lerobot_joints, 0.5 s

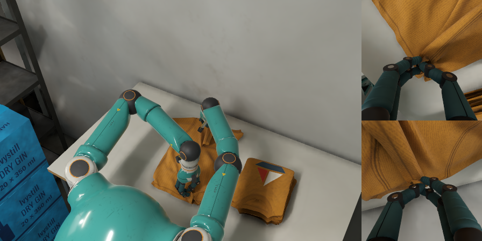R joints 120 14 -72 40 79 -64 -41, 707 135 47, 39 28 -88, -12 96 25, 0, tips 0 -1 144, 12 6 147, -12 -3 145. L joints 127 42 -85 118 -79 82 78, 369 6 36, -2 6 -100, 91 -41 -5, 0, tips 0 2 144, 12 -8 145, -12 -7 145. Torso joints 352. Camera -362 -589 1327, 55 46 -70, 60 -80 -5
{"right_j1.pos": 120.0, "right_j2.pos": 14.4, "right_j3.pos": -72.2, "right_j4.pos": 39.8, "right_j5.pos": 78.6, "right_j6.pos": -63.6, "right_j7.pos": -41.1, "right_grip.pos": 0, "right_thumb_x.pos": 0.0, "right_thumb_y.pos": -1.3, "right_thumb_z.pos": 144.2, "right_index_x.pos": 11.5, "right_index_y.pos": 5.6, "right_index_z.pos": 147.2, "right_middle_x.pos": -11.5, "right_middle_y.pos": -2.7, "right_middle_z.pos": 144.9, "left_j1.pos": 127.5, "left_j2.pos": 42.4, "left_j3.pos": -85.3, "left_j4.pos": 118.0, "left_j5.pos": -79.5, "left_j6.pos": 82.1, "left_j7.pos": 77.6, "left_grip.pos": 0, "left_thumb_x.pos": 0.0, "left_thumb_y.pos": 1.9, "left_thumb_z.pos": 143.6, "left_index_x.pos": 11.5, "left_index_y.pos": -7.6, "left_index_z.pos": 145.2, "left_middle_x.pos": -11.5, "left_middle_y.pos": -7.0, "left_middle_z.pos": 144.5, "t1.pos": 352.3}

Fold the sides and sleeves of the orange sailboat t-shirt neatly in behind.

{"right_j1.pos": 120.0, "right_j2.pos": 14.4, "right_j3.pos": -72.2, "right_j4.pos": 39.8, "right_j5.pos": 78.6, "right_j6.pos": -63.6, "right_j7.pos": -41.1, "right_grip.pos": 0, "right_thumb_x.pos": 0.0, "right_thumb_y.pos": 25.0, "right_thumb_z.pos": 126.4, "right_index_x.pos": 11.5, "right_index_y.pos": -20.0, "right_index_z.pos": 132.6, "right_middle_x.pos": -11.5, "right_middle_y.pos": -21.9, "right_middle_z.pos": 132.6, "left_j1.pos": 127.5, "left_j2.pos": 43.0, "left_j3.pos": -84.6, "left_j4.pos": 119.2, "left_j5.pos": -79.5, "left_j6.pos": 82.6, "left_j7.pos": 73.5, "left_grip.pos": 30, "left_thumb_x.pos": 0.0, "left_thumb_y.pos": 28.1, "left_thumb_z.pos": 146.0, "left_index_x.pos": 11.5, "left_index_y.pos": -26.0, "left_index_z.pos": 146.9, "left_middle_x.pos": -11.5, "left_middle_y.pos": -26.4, "left_middle_z.pos": 147.0, "t1.pos": 352.3}
